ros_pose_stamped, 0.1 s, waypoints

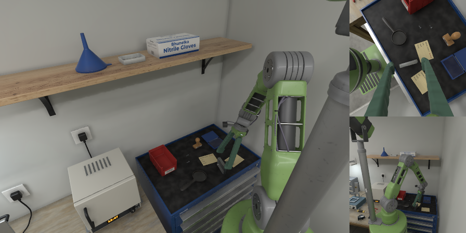R 466 -201 97, 11 26 -96, 92 -40 0, 106. Camera -42 421 902, 72 -42 -55, -53 -85 -3
pose: {position: {x: 0.4662, y: -0.2012, z: 0.0971}, orientation: {x: -0.829, y: -0.541, z: -0.117, w: 0.078}}
gripper: {position: 0.1063}

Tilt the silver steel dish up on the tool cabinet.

pose: {position: {x: 0.4626, y: -0.2108, z: 0.0911}, orientation: {x: -0.811, y: -0.568, z: -0.116, w: 0.081}}
